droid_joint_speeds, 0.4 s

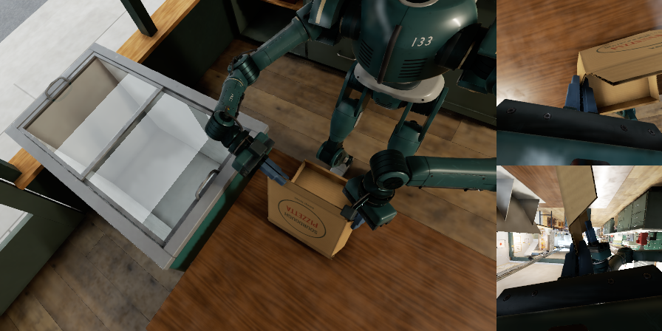R joints 71 33 -50 76 -63 69 113, 570 -64 1116, 9 92 -39, -97 -1 -24, 2. L joints 97 33 -84 91 -99 87 29, 559 130 1052, 33 -5 -94, -46 -88 -12, 2. Torso joints 388. Base. Camera 772 148 1800, -24 -40 -88, -57 80 -20

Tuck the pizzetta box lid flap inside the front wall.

[-0.39, 0.23, 0.18, 0.61, -0.29, -0.61, -0.81, 1.00, 0.00, 0.00, 0.00, 0.00, 0.00, 0.00, 0.00, 1.00, 0.000, 0.000, 0.000, 0.000]
